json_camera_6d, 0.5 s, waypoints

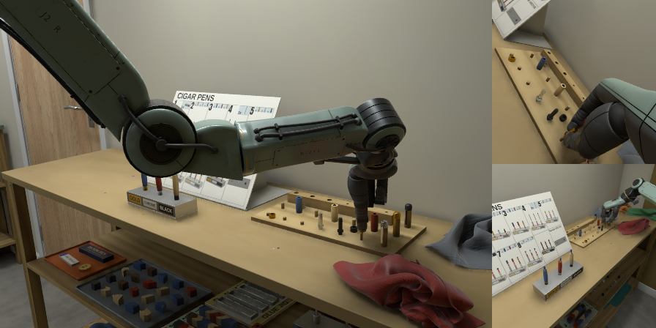R 232 112 945, 7 94 34, 21 -34 91, 0, tips 19 45 148, 22 66 150, 8 53 83, -13 48 74. Camera 414, -4 -97 -26
{"arm": {"position": [0.232, 0.112, 0.945], "rotation": [-0.974, -0.009, 0.225, 0.214, -0.344, 0.914], "gripper": 0.000, "thumb": [0.019, 0.045, 0.148], "index": [0.022, 0.066, 0.150], "middle": [0.008, 0.053, 0.083], "ring": [-0.013, 0.048, 0.074]}}

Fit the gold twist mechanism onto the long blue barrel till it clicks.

{"arm": {"position": [0.172, 0.064, 0.969], "rotation": [-0.975, -0.010, 0.224, 0.213, -0.344, 0.914], "gripper": 0.001, "thumb": [0.021, 0.055, 0.145], "index": [0.024, 0.057, 0.146], "middle": [0.008, 0.053, 0.077], "ring": [-0.013, 0.050, 0.069]}}
